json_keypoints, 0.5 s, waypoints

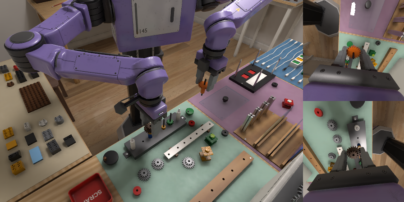R 478 -143 920, 0 1 -100, -94 -34 0, 42. L 386 97 965, 0 0 -100, 95 33 0, 42. Base. Camera 829 -254 1404, -67 22 -71, 31 95 0
{"right": {"points": [478.5, -143.6, 1040.1, 507.7, -132.1, 920.1, 449.0, -153.3, 920.1]}, "left": {"points": [386.9, 97.5, 1084.6, 415.9, 107.4, 964.5, 357.0, 87.1, 964.7]}, "base": [0.0, 0.0, 0.000]}

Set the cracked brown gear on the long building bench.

{"right": {"points": [553.1, -252.9, 1013.8, 578.0, -243.6, 893.9, 528.7, -261.3, 893.7]}, "left": {"points": [387.2, 97.8, 1084.6, 411.5, 106.0, 964.5, 361.9, 89.0, 964.7]}, "base": [-0.1, 0.0, 0.000]}
